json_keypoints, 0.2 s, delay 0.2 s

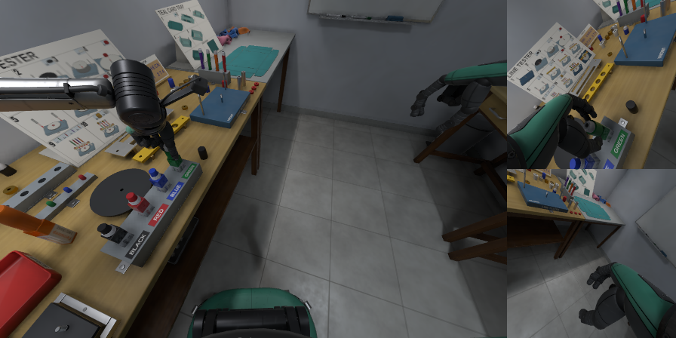R 491 -423 201, 0 0 -100, 98 20 0, 47, tips 15 16 125, 24 77 125, 6 78 125, -9 41 66, -21 39 60. L 487 203 117, 1 -1 -100, -77 -64 1, 35, tips 15 -22 124, 24 -72 126, 6 -72 125, -10 -40 66, -21 -39 59. Base. Camera 166 -3 429, 63 -2 -78, -3 -100 1
{"right": {"points": [491.5, -422.9, 320.8, 458.4, -429.5, 200.9, 524.0, -416.1, 200.8], "thumb": [14.7, 15.7, 124.7], "index": [24.2, 77.3, 125.4], "middle": [6.4, 77.8, 125.5], "ring": [-9.4, 40.6, 66.4], "little": [-21.2, 38.8, 59.7]}, "left": {"points": [486.3, 204.3, 237.2, 465.9, 184.8, 117.4, 508.0, 220.3, 117.1], "thumb": [14.9, -21.9, 124.2], "index": [24.1, -72.2, 125.5], "middle": [6.0, -71.8, 125.3], "ring": [-9.6, -40.2, 66.2], "little": [-21.5, -39.5, 59.2]}, "base": [0.0, 0.0, 0.000]}

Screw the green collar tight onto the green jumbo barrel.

{"right": {"points": [491.9, -422.8, 320.4, 458.8, -429.3, 200.5, 524.1, -415.9, 200.3], "thumb": [14.8, 15.3, 124.8], "index": [24.3, 77.3, 125.4], "middle": [6.4, 77.2, 125.4], "ring": [-9.5, 40.6, 66.5], "little": [-21.0, 38.8, 59.8]}, "left": {"points": [487.9, 203.8, 236.4, 487.1, 175.7, 116.4, 487.1, 231.3, 116.3], "thumb": [15.2, -22.0, 124.4], "index": [24.1, -72.9, 125.6], "middle": [6.0, -72.4, 125.2], "ring": [-9.7, -40.2, 66.3], "little": [-21.4, -39.2, 59.3]}}
